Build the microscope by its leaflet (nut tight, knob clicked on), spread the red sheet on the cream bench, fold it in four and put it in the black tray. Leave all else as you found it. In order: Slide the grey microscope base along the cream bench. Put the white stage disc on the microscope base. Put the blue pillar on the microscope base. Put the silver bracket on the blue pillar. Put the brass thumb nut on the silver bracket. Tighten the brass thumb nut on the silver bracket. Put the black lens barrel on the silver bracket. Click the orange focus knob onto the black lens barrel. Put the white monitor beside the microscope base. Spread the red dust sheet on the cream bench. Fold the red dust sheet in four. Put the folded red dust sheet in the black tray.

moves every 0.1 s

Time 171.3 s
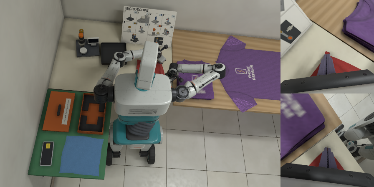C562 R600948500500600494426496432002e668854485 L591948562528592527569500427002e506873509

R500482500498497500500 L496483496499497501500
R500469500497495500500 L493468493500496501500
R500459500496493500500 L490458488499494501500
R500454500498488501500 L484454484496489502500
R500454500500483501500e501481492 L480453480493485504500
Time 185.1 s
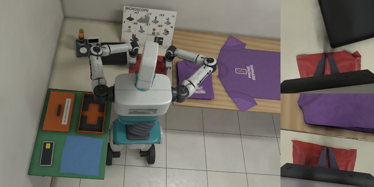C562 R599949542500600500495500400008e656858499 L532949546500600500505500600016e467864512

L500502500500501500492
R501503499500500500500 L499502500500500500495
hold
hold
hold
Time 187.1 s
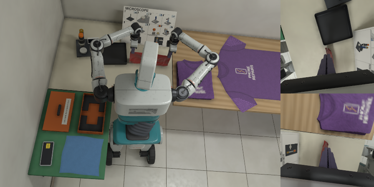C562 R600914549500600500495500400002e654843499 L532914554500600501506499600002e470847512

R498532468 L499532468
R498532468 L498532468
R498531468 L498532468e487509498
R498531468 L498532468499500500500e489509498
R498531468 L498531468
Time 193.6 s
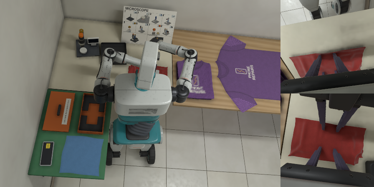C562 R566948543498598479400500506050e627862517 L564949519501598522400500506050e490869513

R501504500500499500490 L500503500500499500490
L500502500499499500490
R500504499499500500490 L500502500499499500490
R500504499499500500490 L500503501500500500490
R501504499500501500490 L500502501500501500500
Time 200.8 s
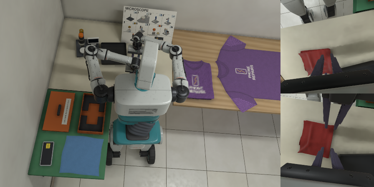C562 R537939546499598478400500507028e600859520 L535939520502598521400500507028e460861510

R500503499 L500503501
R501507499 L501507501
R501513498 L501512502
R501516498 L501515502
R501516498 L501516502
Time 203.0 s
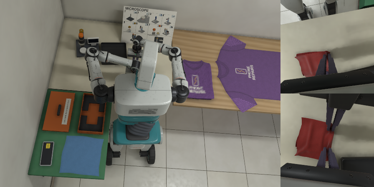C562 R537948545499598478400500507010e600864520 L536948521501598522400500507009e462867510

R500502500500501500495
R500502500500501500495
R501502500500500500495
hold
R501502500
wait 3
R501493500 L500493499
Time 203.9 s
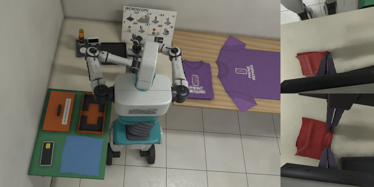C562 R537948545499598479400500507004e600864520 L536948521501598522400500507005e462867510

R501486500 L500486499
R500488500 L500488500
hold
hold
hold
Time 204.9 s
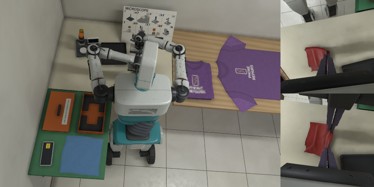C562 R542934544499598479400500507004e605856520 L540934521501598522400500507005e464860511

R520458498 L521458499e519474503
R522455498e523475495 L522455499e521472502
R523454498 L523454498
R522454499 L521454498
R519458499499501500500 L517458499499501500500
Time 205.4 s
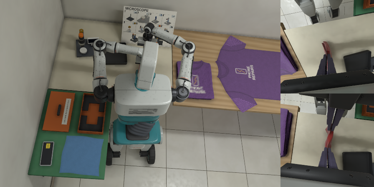C562 R554909544498598479400500507004e617844517 L552909520501598521400500507005e475847512

R509464500499505500500 L504465502499506500500
R498474501499511500500 L489474504500511500500
R486486503500519499500 L471485508500518500500
R477494503500524499500 L460494510500525500500
R473499503500527500500 L453499511500527499500
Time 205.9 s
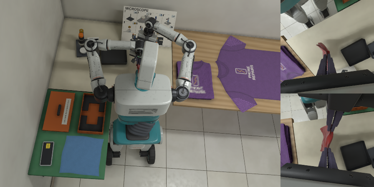C562 R548899545492598480407500538004e617838516 L540899523508598520408500538005e463844510

R471500503500527500500 L451501512500527500500
R470500502500527500500 L452501513500527501500
R469500501500527500500 L452501514500528501500
R468500500500528500500 L452500515500528500500
R466501499500528500500 L452501517500528500500
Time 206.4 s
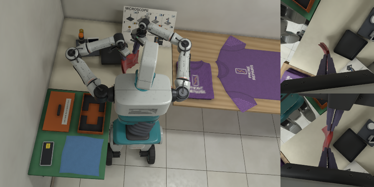C562 R531899545484598487439501579004e609836516 L513899531518598513438500579004e435852497

R465502498500528500500 L453502518500529501500
R465504498500528500500 L454504518500529501500
R466506497500528501500 L456506517500527501500
R468507497501525501500 L460508516500525501500
R475506498500519500500 L471507513500519500500
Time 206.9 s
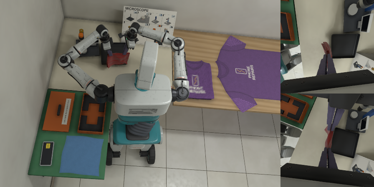C562 R513902543479598496483500599004e597833516 L490902540521598503483501599004e425858488

R484504499500512500500 L481505508500513500500
R492502499500506500500 L491502504501506501500
L498500501501502501500
hold
R501500501
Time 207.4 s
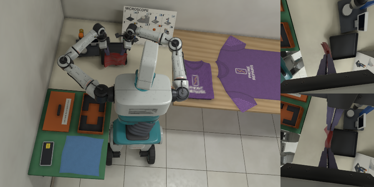C562 R510903543479598498492500600004e593833515 L486903541521598501492500600004e424858487

hold
hold
hold
hold
R499504505501500502500 L499504505
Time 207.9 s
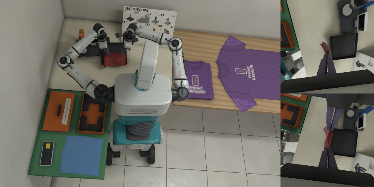C562 R510903544479598498492500600004e593833515 L486903542521598502492500600004e424858487

R499510511503500503500 L499509512
R499517520504499505500 L499517520501500500500
R498523526505498507500 L498522526502501500500
R498527531507498508500 L497526531e511506511
R498528533507498509500 L498528533502501499500
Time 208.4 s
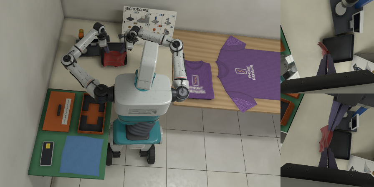C562 R509914556467594506489490599004e597840518 L485914555522598503493499600004e428861491

R498528534507498509500 L497528534
R498528534508499509500 L497528534502501500500
R497528534508499509500 L497528534503501500500
R497527534508498509500 L497528534
R497526533508498509500 L497527533503500499500
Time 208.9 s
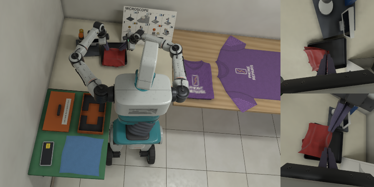C562 R507930575452586517489475596004e600855520 L484929573523597505495496600004e438867499

R498525531508498509500 L498525530503501499500
R498522526507499507500 L498522526504501500500
R499519522506500504500 L498520522504500501500
R498515517505501502500 L498516518504499501500
R498514514505501502500 L498514515504499500500
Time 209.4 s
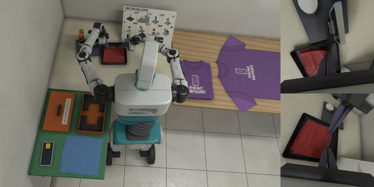C562 R506941587444579525490464593004e597869520 L483940585523597510495491599004e449871505

R500510511 L499510511503500500500
R500507507502501501500 L500506507502500500500
L499503503
R500501500501500500500 L499501501
hold
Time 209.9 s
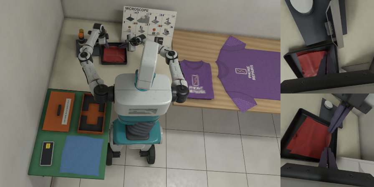C562 R506943589443577528491461592004e596872519 L482943588524596512495488599004e451873506

hold
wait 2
R500500500500499500520 L500500500500500500520
L500500500500499500500
hold
R500499500500501500500 L500499500500501500500
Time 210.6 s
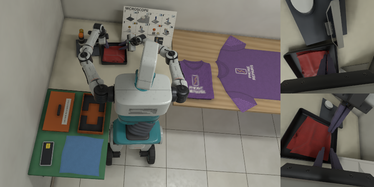C562 R507943590443577527490461592024e596872519 L482943588523596513494488599012e451873506

R501496499 L500496500
R503491499 L499490500
R506483497 L498482499
R509476495 L497474497
R512470491 L499467493
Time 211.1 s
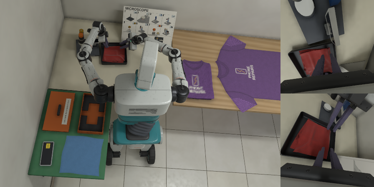C562 R509936588443577528491461592024e601866520 L481936587523596513495488599024e449869505

R513466487 L504463489
R514461481 L512462481
R514459476e530464495 L518462474
R514458473e527463493 L521462471
R514459472 L522463470
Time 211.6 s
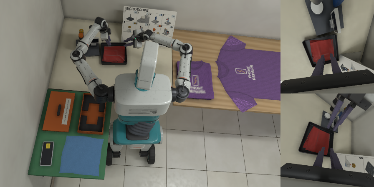C562 R517915577443577528492460591024e617848518 L488915576523596513495488599024e440862501

R514460472 L522464471
R513463474 L521467473
R509472481 L516475480499500500500
R505482488 L510484488
R502492495 L505493495
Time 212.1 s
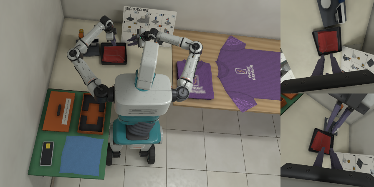C562 R523898566443577528492460591024e627837513 L497900564523596513495488599024e437856499

L502498498
R500500500
hold
hold
hold
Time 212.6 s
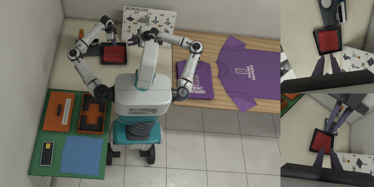C562 R523898566443577528491461592024e628836513 L498899564523596513495488599024e437855499

hold
hold
hold
hold
hold
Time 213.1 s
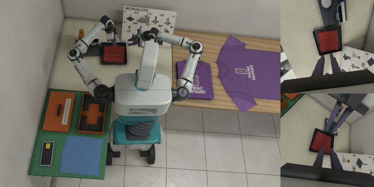C562 R523898566443577528491461592024e628836513 L498899564523596513495488599024e437855499

done
